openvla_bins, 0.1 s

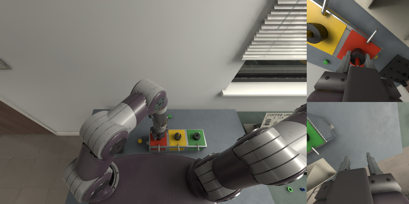R 438 296 709, 1 57 82, 96 23 -16, 52. L 33 216 841, -1 58 82, -92 31 -23, 42. Base. Head 0 55. Camera 1734, 0 -57 -82

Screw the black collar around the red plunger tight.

128 128 128 128 128 128 141 128 128 128 128 149 159 104 128 128 128 128 128
